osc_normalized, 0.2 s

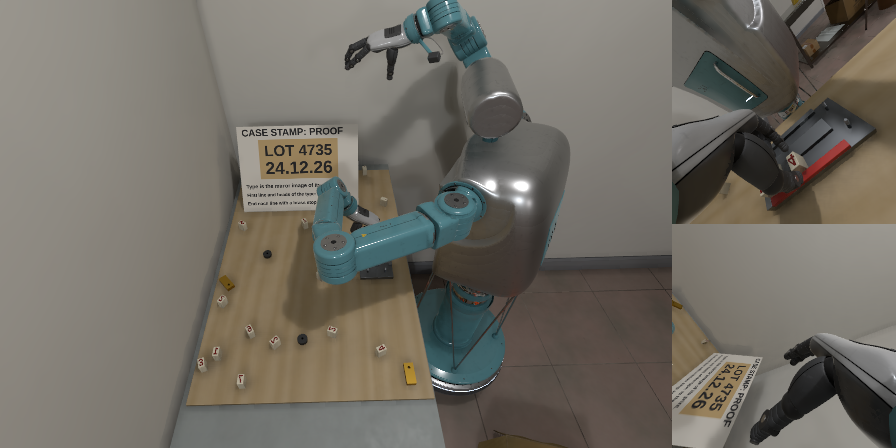R 444 66 523, 44 -12 -89, 76 58 30, 96, tips 15 -12 123, 21 106 124, 4 106 125. L 335 224 62, 1 0 -100, 80 60 1, 21, tips 15 -21 124, 15 -72 125, 6 -43 74. Base. Camera -33 900 925, 41 -57 -72, -82 -57 -1

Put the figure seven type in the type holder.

[0.000, 0.000, 0.000, 0.000, 0.000, 0.000, -1.00, 0.000, 0.000, 0.000, 0.000, 0.000, 0.000, 0.000, 0.000, 0.000, 0.045, 0.001, 0.153, 0.001, -0.002, 0.111, 0.57, 0.000, 0.000, 0.000, 0.000, 0.000, 0.000, 0.000, 0.000, 0.000, 0.000, 0.000, 0.000]
